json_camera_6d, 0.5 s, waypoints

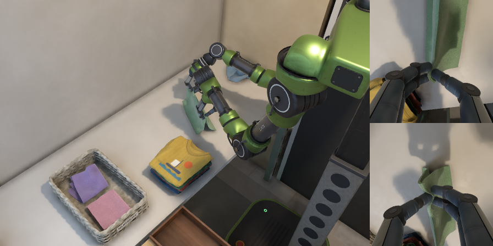R 41 -168 1735, -21 72 66, 94 -3 34, 0, tips 0 -7 142, 12 7 144, -12 7 144. L 91 -36 1607, -24 71 67, 93 -2 36, 0, tips 0 8 142, 12 -7 144, -12 -8 145. Base. Camera 2050, 1 -70 -72
{"right": {"position": [0.041, -0.168, 1.735], "rotation": [-0.267, -0.691, 0.672, 0.940, -0.035, 0.338], "gripper": 0.000, "thumb": [0.000, -0.007, 0.142], "index": [0.012, 0.007, 0.144], "middle": [-0.012, 0.007, 0.144]}, "left": {"position": [0.091, -0.036, 1.607], "rotation": [-0.272, -0.708, 0.652, 0.931, -0.022, 0.364], "gripper": 0.000, "thumb": [0.000, 0.008, 0.142], "index": [0.012, -0.007, 0.144], "middle": [-0.012, -0.008, 0.145]}, "base": [0.000, 0.000, 0.000]}

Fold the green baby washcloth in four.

{"right": {"position": [-0.020, -0.175, 1.698], "rotation": [-0.193, -0.701, 0.687, 0.925, 0.105, 0.366], "gripper": 0.000, "thumb": [0.000, 0.016, 0.128], "index": [0.012, -0.011, 0.134], "middle": [-0.012, -0.011, 0.135]}, "left": {"position": [0.017, -0.037, 1.565], "rotation": [-0.238, -0.780, 0.579, 0.862, 0.105, 0.496], "gripper": 0.000, "thumb": [0.000, -0.015, 0.128], "index": [0.012, 0.012, 0.134], "middle": [-0.012, 0.012, 0.135]}, "base": [0.000, 0.000, -0.001]}
